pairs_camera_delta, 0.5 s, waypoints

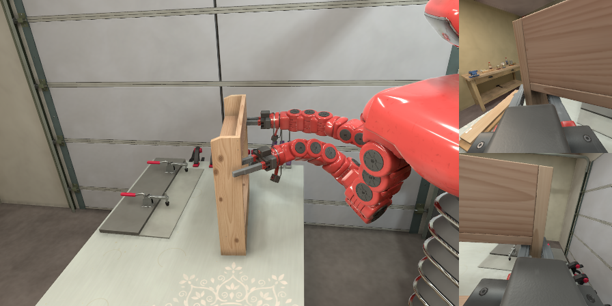R 33 -131 1407, -99 0 16, 14 -46 88, 19. L 9 53 1051, -89 27 -37, -45 -38 81, 40. Camera 874, -6 -89 -46

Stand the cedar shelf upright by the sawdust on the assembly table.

R: position x=-5 y=-17 z=-13 rotation rx=+0.1 ry=+0.7 rz=+0.4 grip=-3 | L: position x=-10 y=-18 z=-12 rotation rx=+0.3 ry=-0.7 rz=+0.1 grip=-3
